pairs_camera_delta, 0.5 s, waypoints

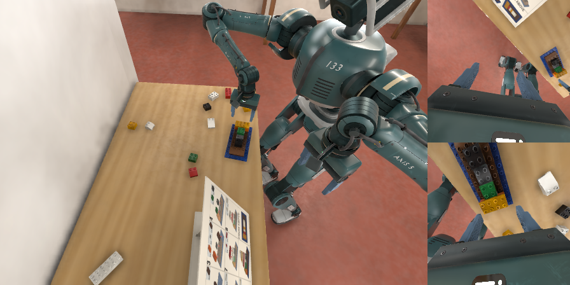R 125 -116 1011, -2 62 79, -94 -28 19, 73. L 256 82 586, -2 61 79, -44 -72 54, 82. Base. Camera 815, 2 -61 -79

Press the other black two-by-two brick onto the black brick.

R: position x=+0 y=+0 z=+0 | L: position x=+0 y=+0 z=+0 | base forward=+24 left=+30 turn_left=-11.4
